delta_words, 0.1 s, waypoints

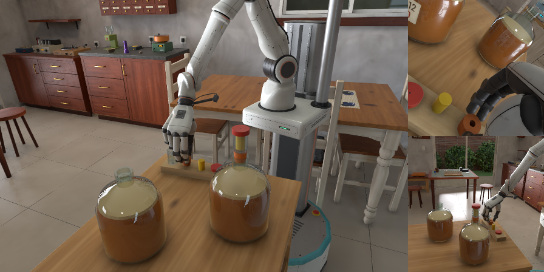R -89 549 968, -1 100 -3, -29 -3 -96, 30, tips 22 42 176, 33 93 178, 9 92 178, -14 57 86, -30 57 78. Base. Camera 1426, -2 43 90, 100 4 0

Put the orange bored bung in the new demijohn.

R up 10 tipaway 0 close 15t500503499i500498500m500496498r500501497l500501498 B500500500
